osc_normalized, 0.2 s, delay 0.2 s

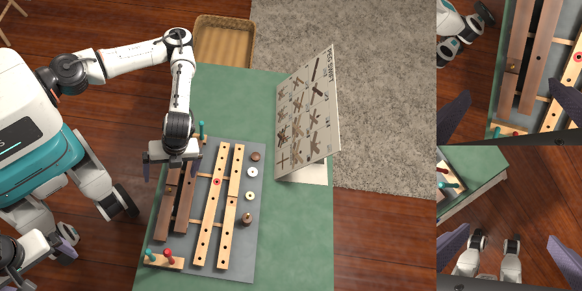R 436 -61 328, 0 0 -100, 0 -100 0, 128. L 358 323 186, -4 -17 -98, 47 87 -17, 128. Base. Camera 766 149 1172, -35 31 -88, 63 78 2

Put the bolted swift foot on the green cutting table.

[0.000, 0.000, 0.000, 0.000, 0.000, 0.000, -1.00, 0.028, -0.069, -0.001, 0.071, -0.029, -0.135, -1.00, 0.000, 0.000, 0.000]
